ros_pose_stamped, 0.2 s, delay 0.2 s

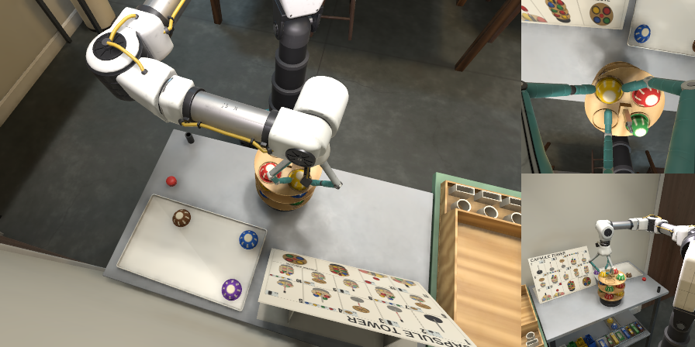R 507 -158 202, 0 0 -100, -82 -57 0, 51, tips 0 -30 172, 29 16 173, -28 16 173. Base. Camera 764 -328 879, -40 10 -91, 27 96 -1
pose: {position: {x: 0.5073, y: -0.1584, z: 0.2016}, orientation: {x: -0.886, y: 0.465, z: -0.001, w: 0.002}}
gripper: {position: 0.0509}
thumb: {thumb_x: 0.0000, thumb_y: -0.0303, thumb_z: 0.1722}
index: {index_x: 0.0290, index_y: 0.0162, index_z: 0.1730}
middle: {middle_x: -0.0277, middle_y: 0.0162, middle_z: 0.1729}
base: {forward: 0.0000, left: 0.0000, turn_left: 0.000}

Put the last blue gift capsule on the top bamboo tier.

pose: {position: {x: 0.5410, y: -0.1813, z: 0.2195}, orientation: {x: -0.913, y: 0.409, z: -0.001, w: 0.001}}
gripper: {position: 0.0494}
thumb: {thumb_x: 0.0000, thumb_y: -0.0311, thumb_z: 0.1703}
index: {index_x: 0.0268, index_y: 0.0153, index_z: 0.1699}
middle: {middle_x: -0.0267, middle_y: 0.0162, middle_z: 0.1700}
